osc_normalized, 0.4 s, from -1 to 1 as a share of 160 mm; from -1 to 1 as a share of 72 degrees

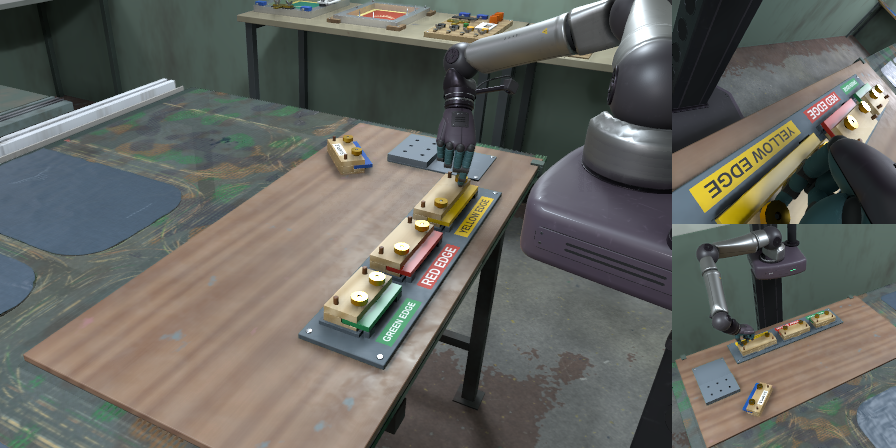R 435 -246 58, 0 -1 -100, -53 85 -1, 9, tips 16 29 124, 16 63 125, 6 45 62, -10 43 56, -22 42 51. Base. Camera -96 808 602, 55 -67 -50, -77 -64 1

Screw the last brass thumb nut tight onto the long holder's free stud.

[0.004, -0.007, 0.002, 0.002, 0.005, -0.168, 1.00, 0.000, 0.000, 0.000, 0.000, 0.000, 0.000, 0.000, 0.000, 0.000, 0.000, 0.000, 0.000, 0.000, 0.000, 0.000, 0.000, 0.000, 0.000]
